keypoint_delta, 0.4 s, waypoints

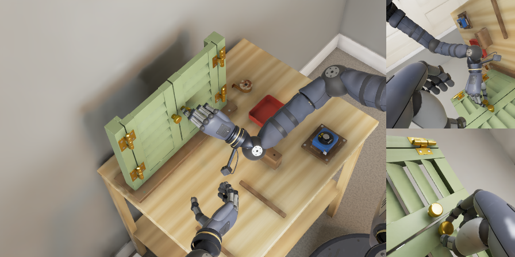R -102 1268 866, -74 0 68, -34 -86 -37, 9, tips 13 31 124, 17 65 125, 6 45 69, -10 42 62, -22 41 55. L -44 1171 543, -39 29 88, -92 -22 -34, 55, tips 15 -11 124, 21 -82 125, 4 -82 125, -13 -83 121, -28 -84 109. Base. Camera 1481, -6 84 54, 100 7 0

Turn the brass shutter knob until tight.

R499501500503506503498493498t502495500i498505500m500500499r500500500l500500500 L500500500495499499503501502t500501500i500500500m501500500r500500500l500500500 B500500500
